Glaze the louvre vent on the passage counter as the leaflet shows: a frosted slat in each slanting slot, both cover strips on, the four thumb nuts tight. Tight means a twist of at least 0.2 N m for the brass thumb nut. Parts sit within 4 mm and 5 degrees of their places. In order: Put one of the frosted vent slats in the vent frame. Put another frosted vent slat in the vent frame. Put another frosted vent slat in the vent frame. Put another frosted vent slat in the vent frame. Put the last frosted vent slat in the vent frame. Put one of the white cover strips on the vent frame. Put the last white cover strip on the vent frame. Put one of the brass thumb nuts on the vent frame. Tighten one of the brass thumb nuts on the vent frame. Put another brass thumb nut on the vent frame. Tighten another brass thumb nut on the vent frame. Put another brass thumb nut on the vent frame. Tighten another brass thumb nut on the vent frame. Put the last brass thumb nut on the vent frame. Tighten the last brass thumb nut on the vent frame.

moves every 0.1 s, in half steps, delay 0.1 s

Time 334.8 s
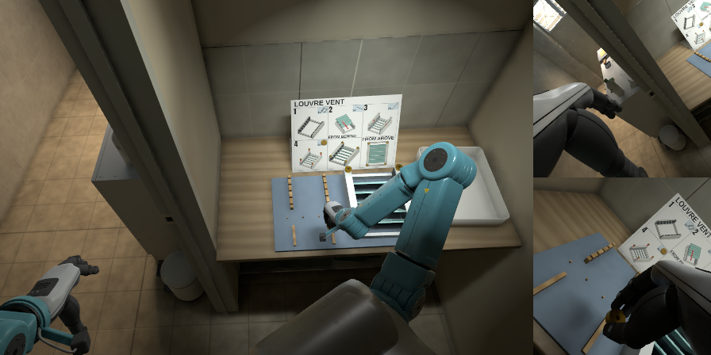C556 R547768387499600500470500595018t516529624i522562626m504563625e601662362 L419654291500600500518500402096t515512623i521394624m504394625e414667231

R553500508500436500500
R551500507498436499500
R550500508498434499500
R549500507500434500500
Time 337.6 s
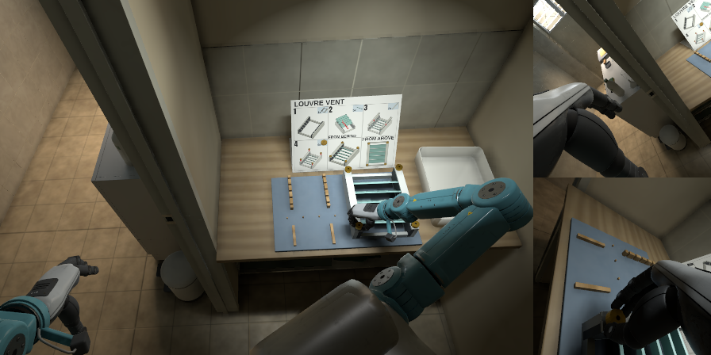C556 R570779390500600500430500572018t514529624i522561625m504563625e622673350 L419654291500600500518500402096t515512623i521394624m504394625e414667231

R499500504500612500500
R499500504500612500500
R502500504500612500500
R502500504500610500500t503513497i499492498
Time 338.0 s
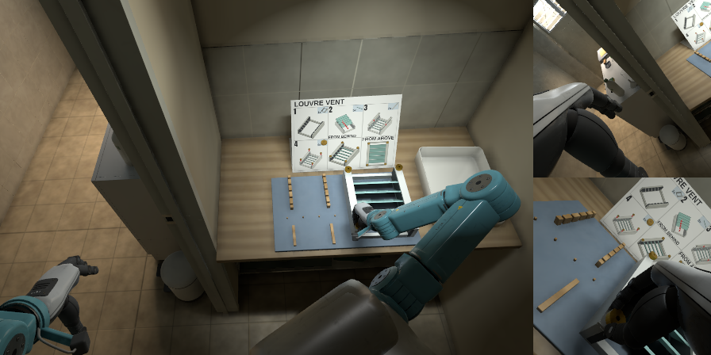C556 R570779391499600500496500600018t514529625i522561625m504563625e620678355 L419654291500600500518500402096t515512623i521394624m504394625e414667231

R502500501500602497500
R500500500500566497500
R500500500
hold
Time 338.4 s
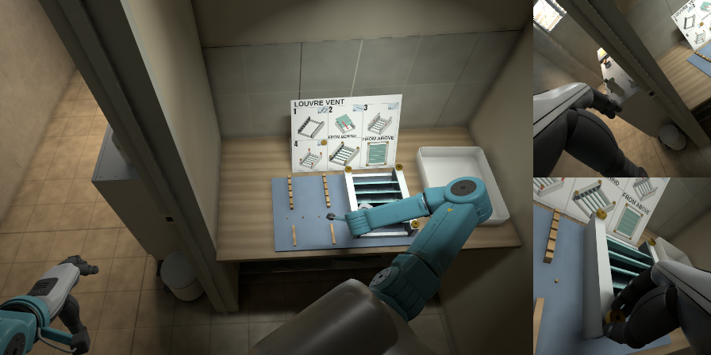C556 R570779391500600500561500579018t515529625i521562626m504563625e618695362 L419654291500600500518500402096t515512623i521394624m504394625e414667231

hold
Rt501510498i499493498m500497499
Rt500503499i500498499m500499499
Rt500499500i500501500m500501500
Rt500499500i500501500m500502500
Rt500498500i500502500m500502500
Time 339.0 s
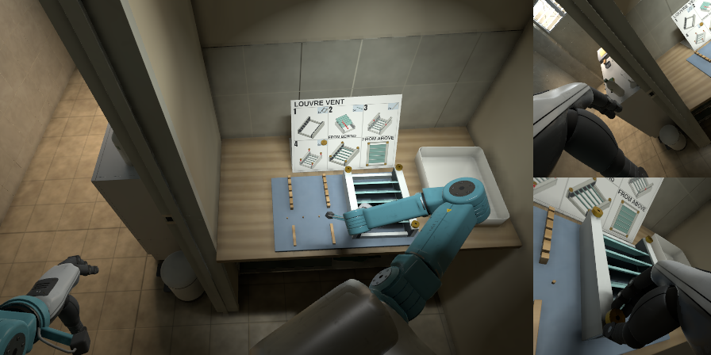C556 R570779391500600500561500579021t516528625i522563626m504564625e618695362 L419654291500600500518500402096t515512623i521394624m504394625e414667231

Rt500498500i500502500m500503500
Rt500495500i500507500m500505500
hold
Rt500498499m500503500
Ri500501499
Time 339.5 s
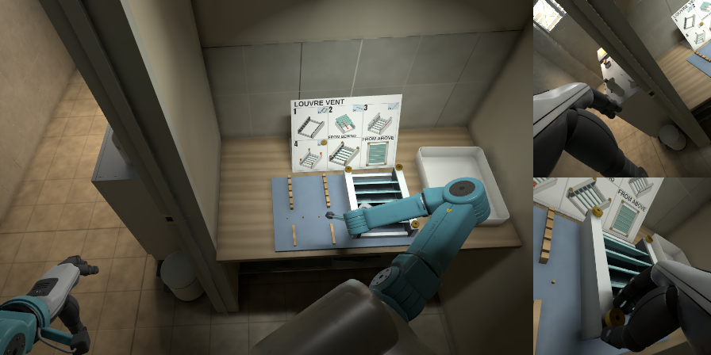C556 R571779391500600500561500579032t515523625i521570626m504569625e618695362 L419654291500600500518500402096t515512623i521394624m504394625e414667231

R500500500500494500500t500502499i500499499m500499500
R502502501500456500500t500501500m500499500
R503502500500414500500
R502500497500392500500
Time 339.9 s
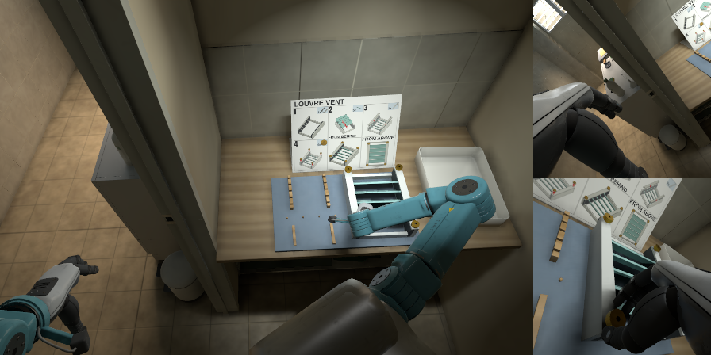C556 R571780391500600500534500594030t516524624i521570625m504569625e619687359 L419654291500600500518500402096t515512623i521394624m504394625e414667231

R500498497502386501500
R500500497499386502500
R500500497499386502500
R501500498500386500500
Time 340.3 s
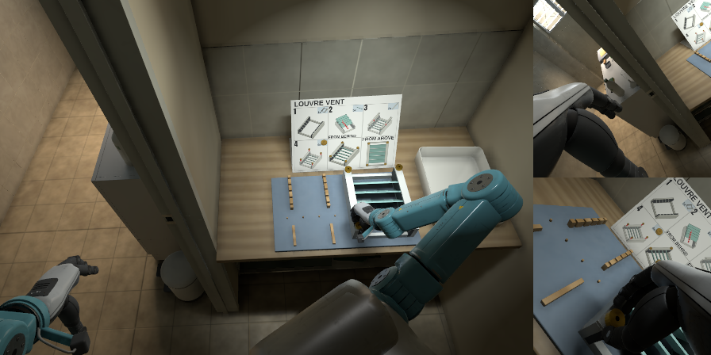C556 R570780391499600501453499588030t516524624i521570625m504569625e621673351 L419654291500600500518500402096t515512623i521394624m504394625e414667231

R504500498500388500500t500502500i500498500m500498500
R506500499500388500500t500504500i500496500m500497500
R504500498500402500500m500496500
R501500498500478500500t500504500i500496500m500497500
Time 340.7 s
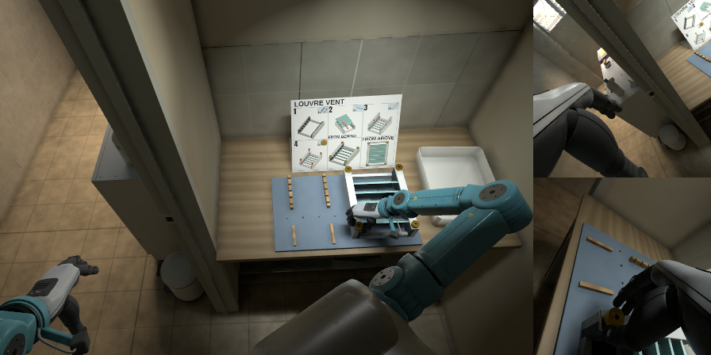C556 R571780391500600501404499529024t516527624i521566625m504566625e626680348 L419654291500600500518500402096t515512623i521394624m504394625e414667231

R500502500498562499500t500502500i500499500m500499500
R497500500498604499500t500506498i499497499m500499499
R497498500500612500500t501511497i499495498m500498499
R499500502502612501500
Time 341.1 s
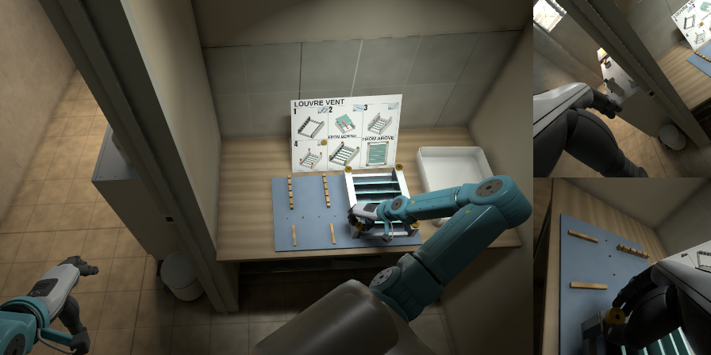C556 R571780391500600500437500578021t514529624i521564625m504564624e621673350 L419654291500600500518500402096t515512623i521394624m504394625e414667231

R500500503502612501500i500495499m500497500
R500498503500612500500e488542535
R500500503498612499500t501508498i500497499m500499499
R502500501498612499500t500503499i500499499m500500499
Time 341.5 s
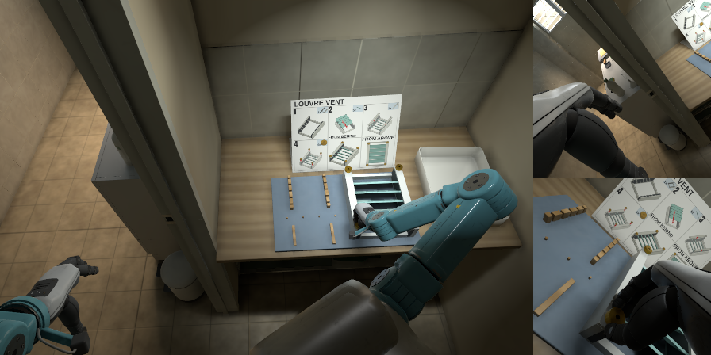C556 R571780391499600500514500599020t515529624i521564625m504563625e619680357 L419654291500600500518500402096t515512623i521394624m504394625e414667231

R502500501500598497500t500501500
R500500500501522498500t500499500i499500500m500501500
R499500502501438498500t500499500i500501500m500502500
R499500502500396500500i500502500m500503500
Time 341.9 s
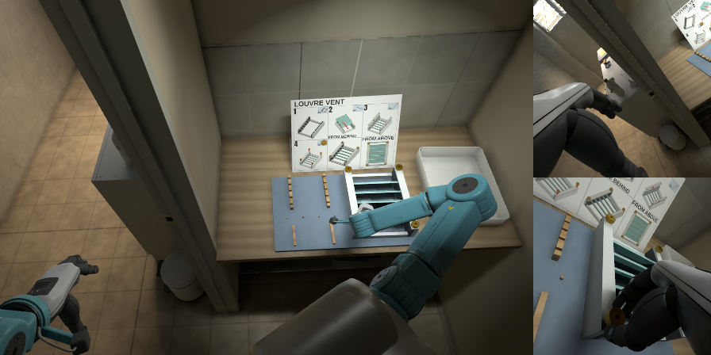C556 R571780391500600500533500595023t514527624i521565624m504564624e618685359 L419654291500600500518500402096t515512623i521394624m504394625e414667231

R500500500500388500500t500499500m500502500
R500498500502388501500i500501500
R498498499499386502500t500501499i500499500
R500500497500386500500
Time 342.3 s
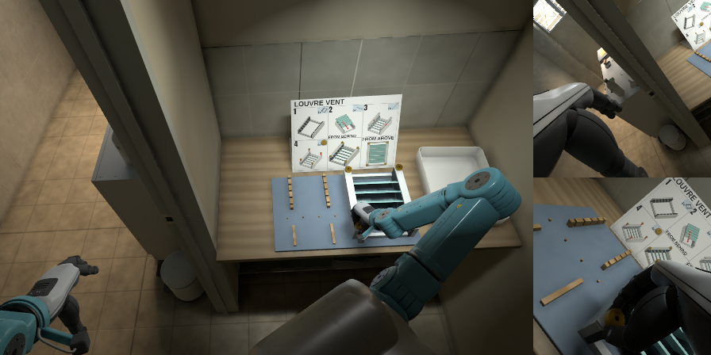C556 R570780391500600501463499593026t515525624i521566624m504566624e619674354 L419654291500600500518500402096t515512623i521394624m504394625e414667231

R504500498500386500500t500501500i500501501m500500501
R504500498500386500500i500503501m500502501
R504502498498402499500t501505499i500501500m500500501
R502502501498478499500t501510498i500496499m500498499
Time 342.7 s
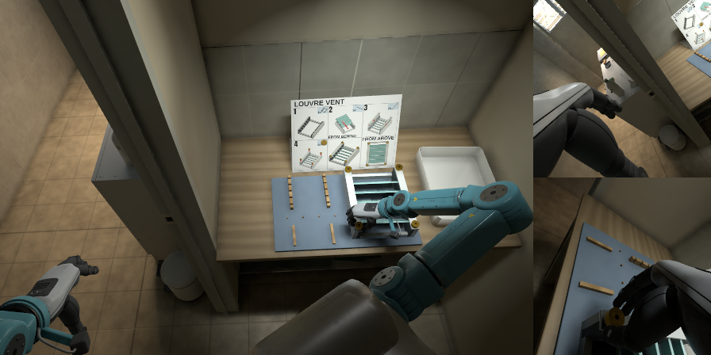C556 R571780391500600500405500530026t515526624i521567625m504567625e627681348 L419654291500600500518500402096t515512623i521394624m504394625e414667231

R499500502500560500500t501511498i500494499m500497499
R497498500500604500500t500497501i500501501m500498500
R496498499499612502500t501500500i500501500m500500501
R496500502500612503500t503506499i500498499m500499500
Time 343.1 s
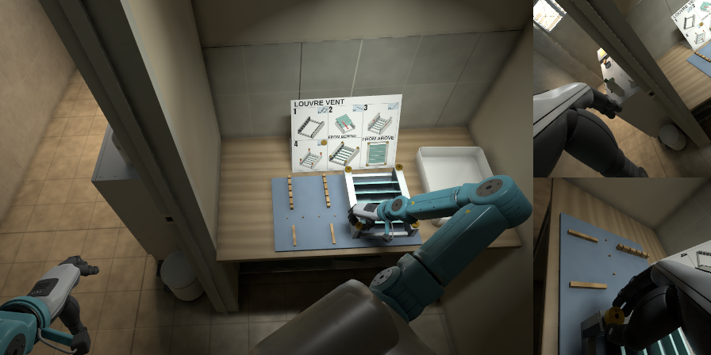C556 R571780391499600500437500578024t514527624i521566625m504565625e621672351 L419654291500600500518500402096t515512623i521394624m504394625e414667231

R500500503500612500500t502511497i500495498m500498499
R502500501500612500500
R500502500500612497500t502511498i499496500m500498500
R500500500500612497500t502507499i499498500m500500501
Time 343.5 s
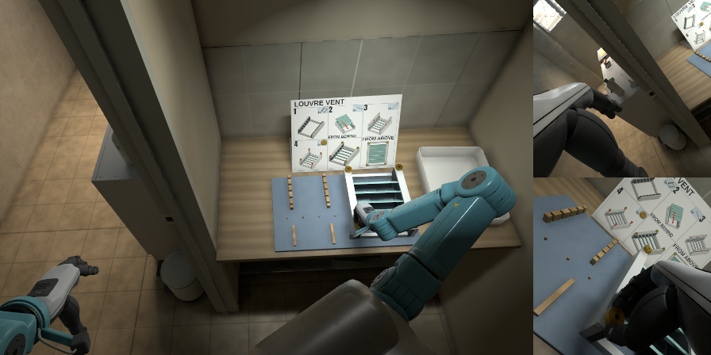C556 R571780391499600500514500599020t514529624i521564624m504563624e618679358 L419654291500600500518500402096t515512623i521394624m504394625e414667231

R500500500498606499500t501502500i500501501m500502501
R500500500498568499500t501498501i500502501m500504501
Rt501498500i500502500
R499500502501504498500t502498500i500502500
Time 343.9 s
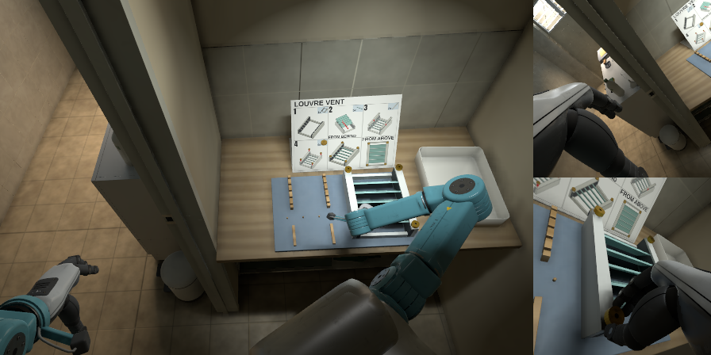C556 R571780391500600500560500580024t514527624i521566625m504566625e617693362 L419654291500600500518500402096t515512623i521394624m504394625e414667231

Rt501498500i500501500m500501500
Rt501499500
hold
Rt500501500
R500500500500476500500t500499500i500502500m500502500
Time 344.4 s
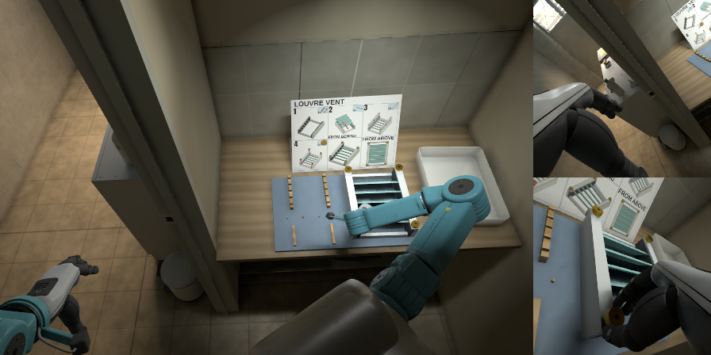C556 R571780391500600500560500580027t515526624i521567625m504567625e617693363 L419654291500600500518500402096t515512623i521394624m504394625e414667231

R499502502502432501500
R499500502502400501500i500501500
R498498499500390500500
R500498497500388500500
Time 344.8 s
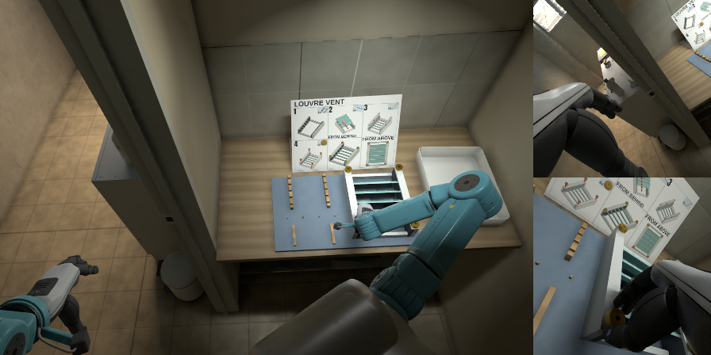C556 R570780391500600501513499599029t515525624i521569625m504569626e618678357 L419654291500600500518500402096t515512623i521394624m504394625e414667231

R501500498499388502500
R501500498499388502500
R502500497500388500500
R506500499501388498500m500499500
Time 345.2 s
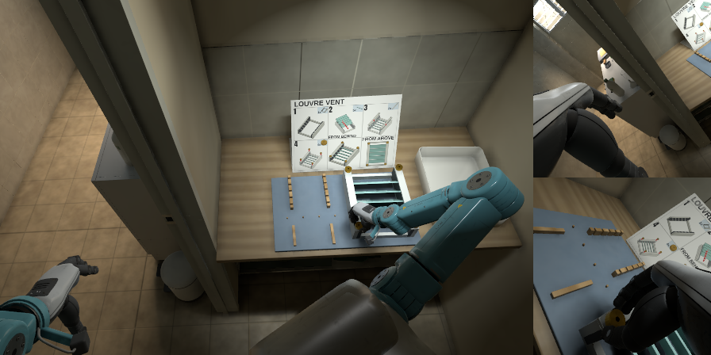C556 R570780391499600501436499577030t516524624i521569625m504569626e622673350 L419654291500600500518500402096t515512623i521394624m504394625e414667231

R506500499500388497500t500505499i500497499m500498499
R503500500498436499500t500509498i500495499m500497499
R500500500499524502500t500501500i500498500m500498500
R497500500499586502500i500502501m500501501
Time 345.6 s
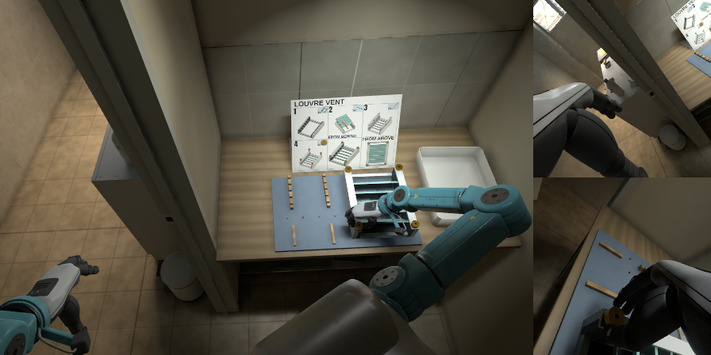C556 R571780391500600500404500528024t516528624i521566625m504567625e627681347 L419654291500600500518500402096t515512623i521394624m504394625e414667231

R497498500499606502500t500502500i500499500m501500500
R496500502500608500500t501508498i500496499m500498499
R499502504500610500500t501512497i500493498m500496498
R500500503500612500500
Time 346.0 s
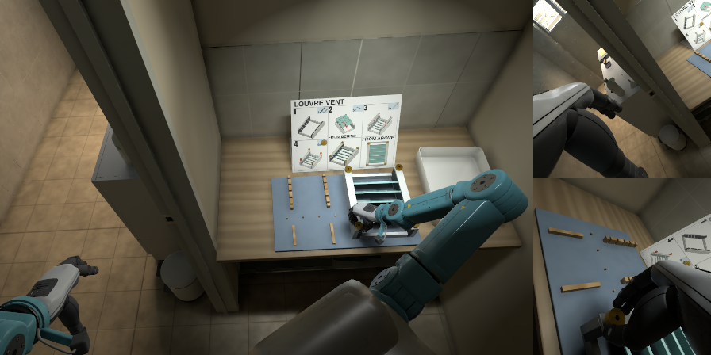C556 R570780391499600500453500588023t514528624i521564625m504566625e617671354 L419654291500600500518500402096t515512623i521394624m504394625e414667231

R500500503501612498500e489548536
R500500503501610498500t501506499i500498499
R500500503500612500500t501500500i500499500m500501501
R500500500498570499500t500499500i500501500m500502501
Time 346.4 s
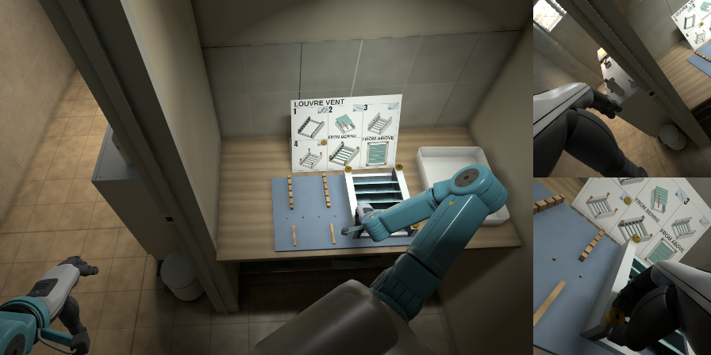C556 R571780391499600501533500595021t514529624i521564624m504564624e616685361 L419654291500600500518500402096t515512623i521394624m504394625e414667231

R499500502500484500500t500498500m500503500
R498500503502418501500m500502500
R497500500501392498500
R497500500500386500500
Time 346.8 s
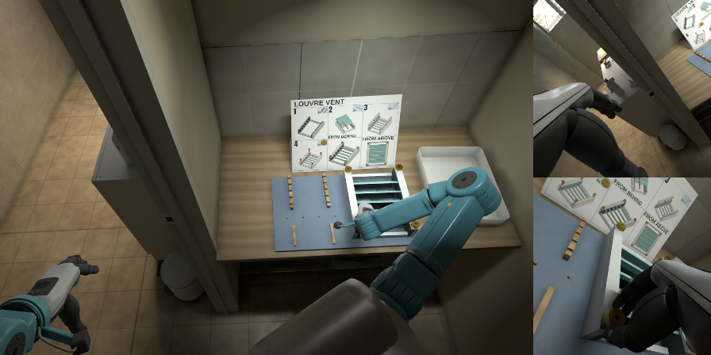C556 R571780391500600501516499599025t514526624i521565624m504566624e616676359 L419654291500600500518500402096t515512623i521394624m504394625e414667231

R498500499500386500500t500501500
R500498497500388500500
R501498498500394500500
R506500499498398499500t501500500i500500501m500499501
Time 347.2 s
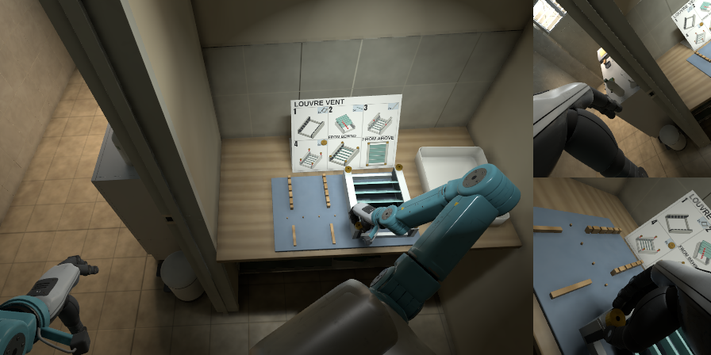C556 R570780391500600501439499579026t514525624i521565624m504567624e620672351 L419654291500600500518500402096t515512623i521394624m504394625e414667231

R506502499498394499500t501503500i500501501m500501501e552570471
R503502500500410500500t501507499i499498500m500499500
R500500500499488502500t501511498i499495498m500498499
R497500500499568502500t501510498i499494498m500497499
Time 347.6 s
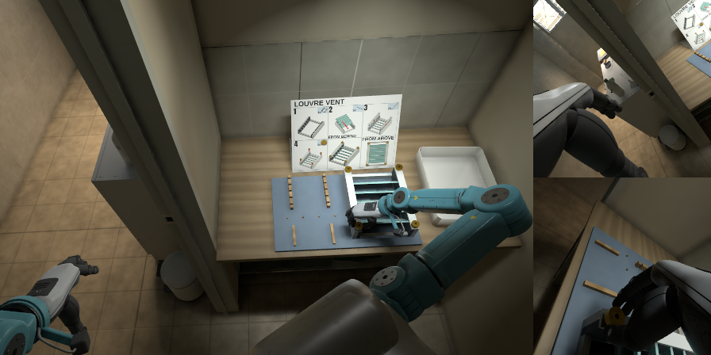C556 R571780391500600501404500528023t515528624i521565625m504566625e627681347 L419654291500600500518500402096t515512623i521394624m504394625e414667231

R497498500500604500500t501510497i500494498m500497499
R496498502500610500500
R498500503500612500500t503510498i500494499
R498500503502614501500
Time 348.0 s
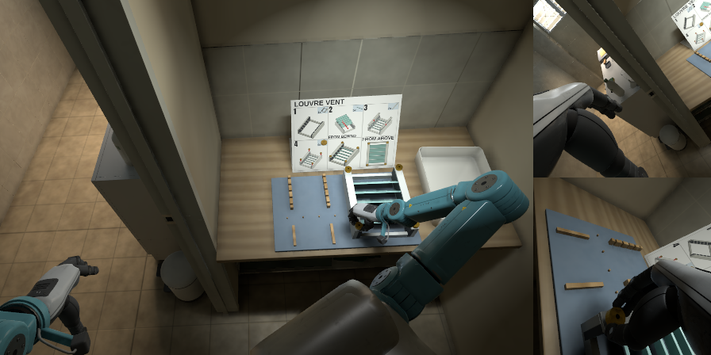C556 R571780391499600500447500585020t513529624i521564624m504564624e617670354 L419654291500600500518500402096t515512623i521394624m504394625e414667231

R500500503500612500500m500499500
R500500503500612500500t502508498i500497499
R500500503500612497500t500502499i500499499m500499500
R500500500500592497500t499500500i500500499m500501500
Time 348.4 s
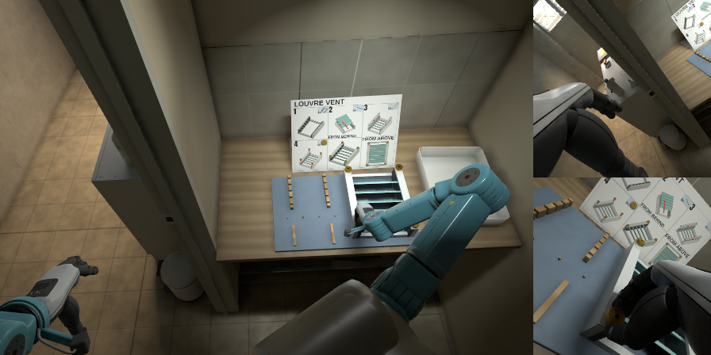C556 R571780391499600500517500599020t514529624i521564625m504563624e616678359 L419654291500600500518500402096t515512623i521394624m504394625e414667231

R500500500500512500500t500499500i500501500
R499500502500432500500t501499500i500502500m500503500
R499498502500396500500t501499500
R497498500502388501500
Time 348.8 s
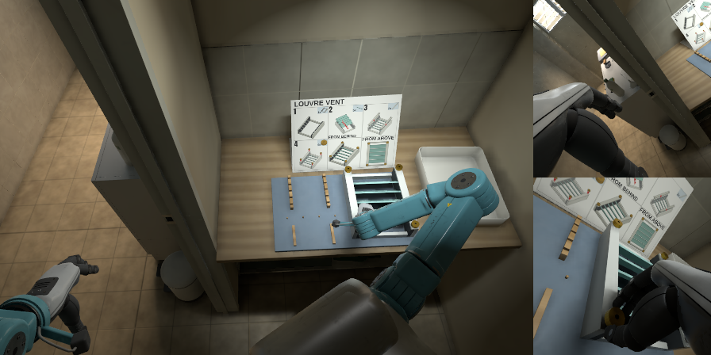C556 R571780391500600500521500598024t514527624i521566625m504565624e616677359 L419654291500600500518500402096t515512623i521394624m504394625e414667231

R498500499502386501500
R500500497500386500500t500500499
R501500498500388500500
R504500498498392499500t501500500i500500501m500500501
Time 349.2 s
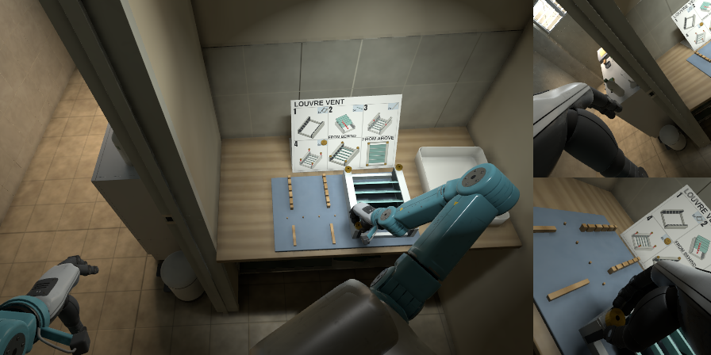C556 R570780391499600501443499582026t514526624i521566625m504566624e620672352 L419654291500600500518500402096t515512623i521394624m504394625e414667231

R504502498498392499500t502503500i500501500m500502501
R503500500500402500500t502506500i500499500m500500501e536570484
R502500501500470500500t501502500i500497500m500497500
R499500502500552500500i499500500m500499500
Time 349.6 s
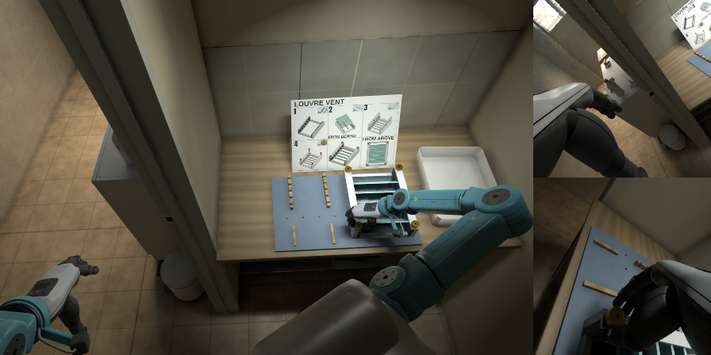C556 R571780391500600500404500527023t515529624i521567625m504567625e627682347 L419654291500600500518500402096t515512623i521394624m504394625e414667231

R497498500500590500500t500503499i499497499m500499499
R497498500499590502500t501509498i499495499m500499499
R499500502500590500500t501510498i500494499m500498499
R498500503502598501500m500498500
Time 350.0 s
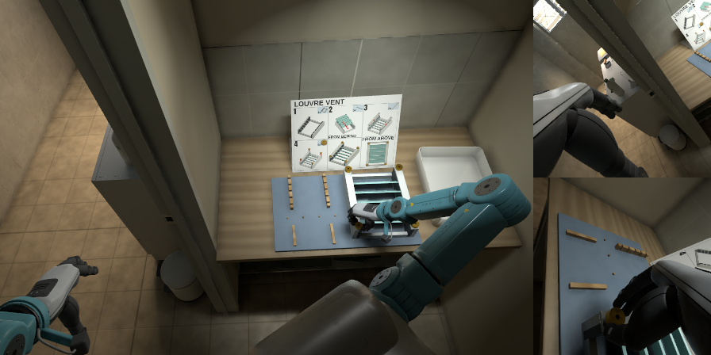C556 R571780391500600500430500571021t515529624i521565625m504565624e621672351 L419654291500600500518500402096t515512623i521394624m504394625e414667231

R499500504502608501500t501510498i500495499m500498500
R500502503500612500500i500495499m500498500e486542537
R502502504500610497500t501507498i500497499
R503502502500610497500t500501500i500499500m500500499
